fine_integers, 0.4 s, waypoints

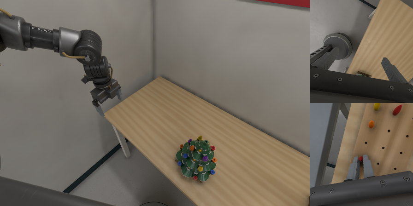R 206 -746 34, -34 2 -94, 5 100 0, 11. L 501 300 338, 0 0 -100, 94 -34 0, 110. Base. Camera 128 15 815, 66 13 -74, 19 -98 0
20624,-74649,3398,-653,-27941,-159,1133,50084,29987,33771,25722,18001,-17,11000,0,0,0

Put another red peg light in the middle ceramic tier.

21078,-73685,6069,-635,-27915,-61,822,50059,30001,33775,25709,18049,-42,11000,71,-3,-2
